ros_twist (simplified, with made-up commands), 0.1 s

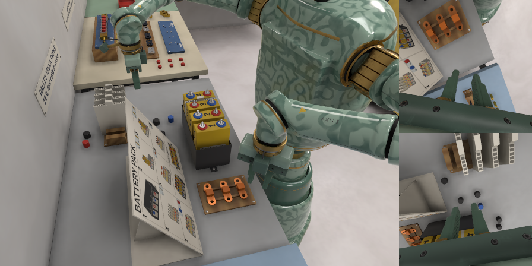R 532 -266 234, 0 0 -100, -18 -98 0, 23. L 366 258 222, 1 -1 -100, -65 76 -1, 26. Base. Camera 675 588 772, -30 -67 -68, -91 40 1

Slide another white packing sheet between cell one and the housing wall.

right_twist: {linear: {x: 0.258, y: -0.080, z: -0.072}, angular: {x: 0.00, y: 0.00, z: 0.00}}
right_gripper: {position: 0.023}
left_twist: {linear: {x: -0.010, y: 0.114, z: -0.017}, angular: {x: 0.00, y: 0.00, z: 0.00}}
left_gripper: {position: 0.026}
cmd_vel: {linear: {x: 0.000, y: 0.000}, angular: {z: 0.00}}
